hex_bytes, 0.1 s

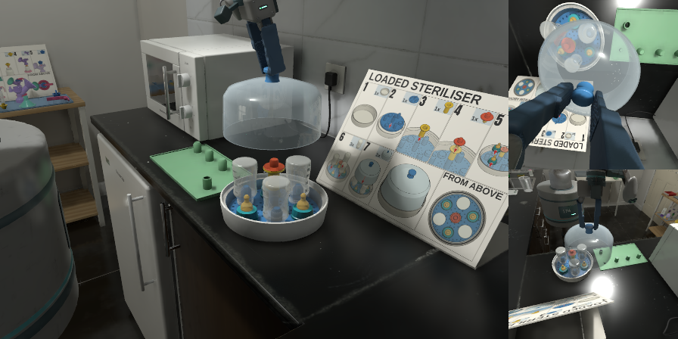R 30 161 884, 27 96 9, -33 0 95, 34. Camera 458, 0 41 91, 100 1 0

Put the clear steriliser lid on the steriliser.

8356E87AC827800886B96
